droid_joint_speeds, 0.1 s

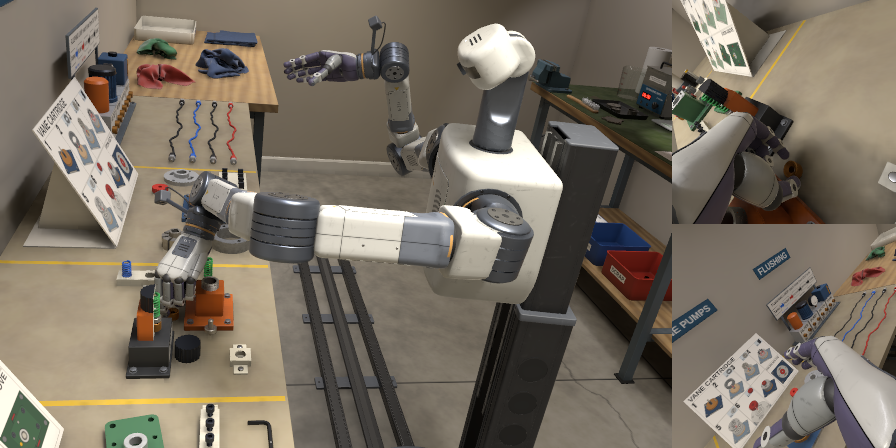R joints 16 64 42 141 -119 91 -73, 427 -377 367, 80 49 -35, 54 -84 5, 96, tips 15 -12 123, 21 106 124, 4 106 125, -13 107 122, -28 104 102. L joints 96 15 -108 82 71 -102 135, 605 124 27, 1 4 -100, -35 -94 -4, 12, tips 15 -28 124, 16 -67 125, 6 -43 73, -10 -41 66, -21 -39 59. Torso joints 633. Base. Camera 362 1142 724, -4 -90 -44, -99 -1 11

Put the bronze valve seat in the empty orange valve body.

[0.00, 0.00, 0.00, 0.00, 0.00, 0.00, 0.00, 0.00, 0.000, 0.000, 0.000, 0.000, 0.000, 0.000, 0.000, 0.000, 0.000, 0.000, 0.000, 0.000, 0.000, 0.000, 0.000, -0.02, -0.02, 0.00, -0.03, -0.01, 0.00, 0.00, 0.91, 0.008, -0.006, -0.009, 0.000, 0.000, 0.000, 0.000, 0.000, 0.000, 0.000, 0.000, 0.000, 0.000, 0.000, 0.000, 0.000, 0.000, 0.000, 0.00]
